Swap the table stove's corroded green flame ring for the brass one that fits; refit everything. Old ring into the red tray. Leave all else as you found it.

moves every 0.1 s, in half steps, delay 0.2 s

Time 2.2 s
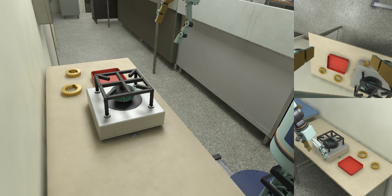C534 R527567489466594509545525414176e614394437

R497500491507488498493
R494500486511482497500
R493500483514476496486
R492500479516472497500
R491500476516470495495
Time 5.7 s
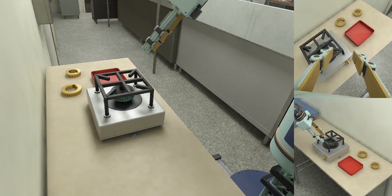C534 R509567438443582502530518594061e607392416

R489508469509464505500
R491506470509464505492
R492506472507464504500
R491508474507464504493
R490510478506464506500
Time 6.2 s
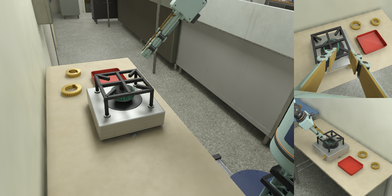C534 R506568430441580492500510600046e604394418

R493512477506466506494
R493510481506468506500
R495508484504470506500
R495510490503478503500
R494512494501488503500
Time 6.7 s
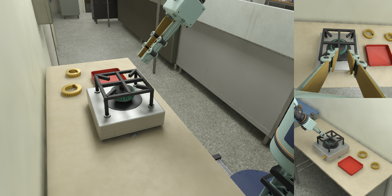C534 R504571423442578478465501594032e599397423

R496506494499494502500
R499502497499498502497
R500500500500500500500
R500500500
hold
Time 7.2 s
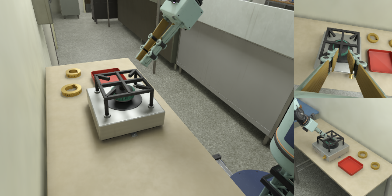C534 R503572422442578475460500592031e596399424

hold
hold
R493512496
R485526489
R473544481
R466552474
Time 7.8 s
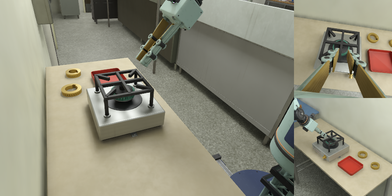C534 R503573422442578475460500592029e595400424

R466554476
R468546481
R476534488
R482526490
R490512497
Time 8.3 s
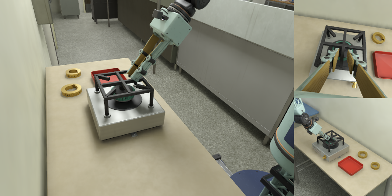C534 R493587416443578475460500591029e578411424

hold
hold
R500500500500502500471
hold
hold
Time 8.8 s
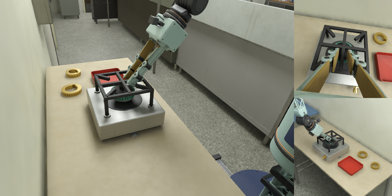C534 R492590415442578475460500592029e577412424

hold
hold
hold
hold
hold
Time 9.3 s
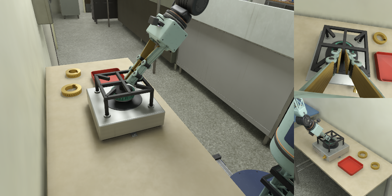C534 R492590415442578475460500592010e576412424

R500488500
R500474500
R499456496
R502444488
R503434470
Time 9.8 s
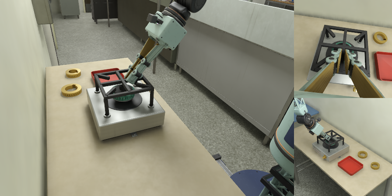C534 R491586415445580476460501592010e580409422

R505424451
R504434428
R505456407
R502484394
R507498393
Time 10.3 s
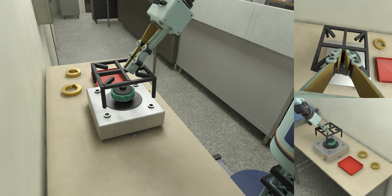C534 R492572399443579478462499592010e592399407

R504510396
R506522397
R505530399
R506534401
R505542405
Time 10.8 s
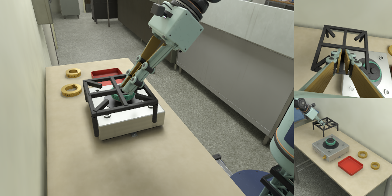C534 R493576373443579477462499592010e588400393

R505550411
R503560423
R506568435
R506564454
R505556472497496501500
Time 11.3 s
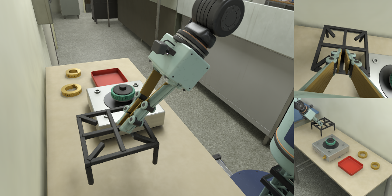C534 R494593347442578477461499592010e572413372

R504542487
R502526494
R502506501
hold
hold
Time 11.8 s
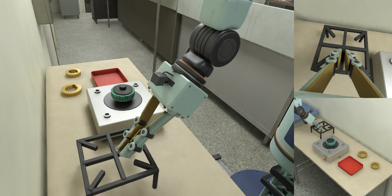C534 R494605343443579475460500592010e562422368

R502494501
hold
hold
R502502501
R502510501
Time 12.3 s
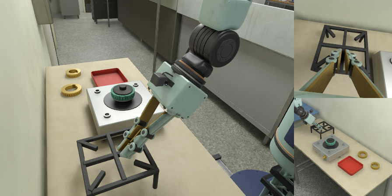C534 R495605343443579475460500592010e562422368

R502514501
R504508501499502504500
R504500501
hold
hold
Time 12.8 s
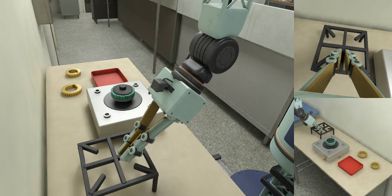C534 R495609343442578476461500592010e559426367

hold
R500500500500498500519
hold
hold
hold
R500502500
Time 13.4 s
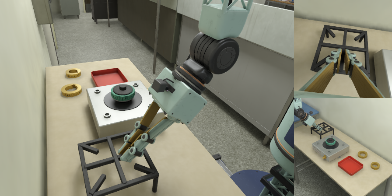C534 R495609343442578475460500592012e559426367

hold
hold
hold
R504484501
R506468506500502500503
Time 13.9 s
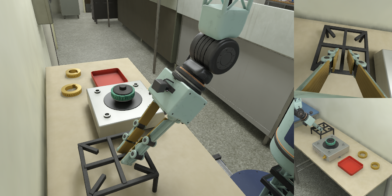C534 R495609343442578475460500592029e558426367

R508450521500506500500
R504442541501510498504
R500444565501510498500
R497452583500510500500
R495462595500510500500
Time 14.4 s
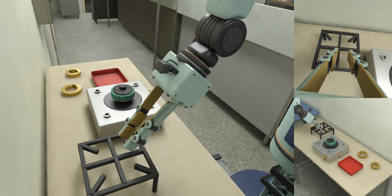C534 R496596351441578479465500594035e570414373

R496464597500508500500
R494468597500508500500
R492470596500508500503
R495470595502508501500
R494472597502508501505
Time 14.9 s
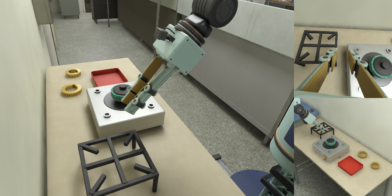C534 R495586378440578482472501596035e578407393

R496476599503510499500
R496482599503510499503
R494492592502512501500
R493502582502512501500
R493512554502510501500
